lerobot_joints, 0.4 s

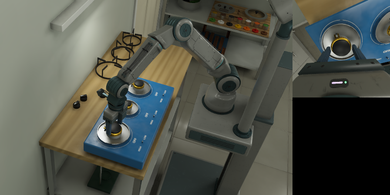R joints -20 42 36 89 -28 58 79, 469 391 116, 0 0 -100, -27 -96 0, 71. Torso joints 537. Base. Camera 143 1412 1246, 15 -74 -66, -95 -29 11
{"j1.pos": -20.3, "j2.pos": 42.4, "j3.pos": 35.6, "j4.pos": 88.8, "j5.pos": -27.7, "j6.pos": 57.7, "j7.pos": 79.4, "grip.pos": 64, "t1.pos": 537.5, "forward.pos": 0.0, "left.pos": 0.0, "turn_left.pos": 0.0}

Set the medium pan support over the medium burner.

{"j1.pos": -19.7, "j2.pos": 41.2, "j3.pos": 36.0, "j4.pos": 88.4, "j5.pos": -26.9, "j6.pos": 59.2, "j7.pos": 78.5, "grip.pos": 64, "t1.pos": 537.4, "forward.pos": 0.0, "left.pos": 0.0, "turn_left.pos": 0.0}
